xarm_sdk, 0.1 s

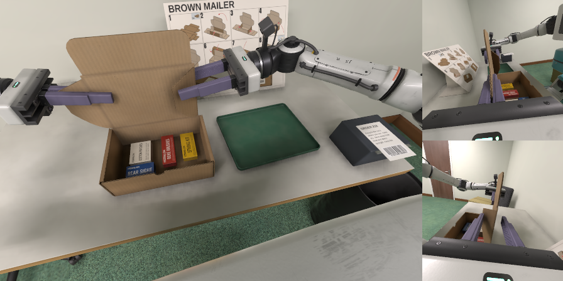R 506 -55 982, 6 98 -17, 100 -6 0, 51. L 521 115 979, -6 -98 -18, -100 6 0, 2. Base. Head -16 52. Camera 142 -20 1233, 59 -17 -79, -27 -96 0
right.set_servo_cartesian([506.2, -55.2, 982.1, 178.7, -79.9, 88.1])
right.set_gripper_position(338)
left.set_servo_cartesian([521.0, 115.2, 979.0, 178.7, -79.8, -92.3])
left.set_gripper_position(16)
base.move(0.0, 0.0, 0.0)
head.move(-15.9, 51.9)

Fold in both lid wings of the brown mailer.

right.set_servo_cartesian([507.4, -53.4, 981.6, 178.6, -79.9, 87.9])
left.set_servo_cartesian([520.8, 114.3, 978.1, 179.3, -79.8, -93.0])
left.set_gripper_position(0)
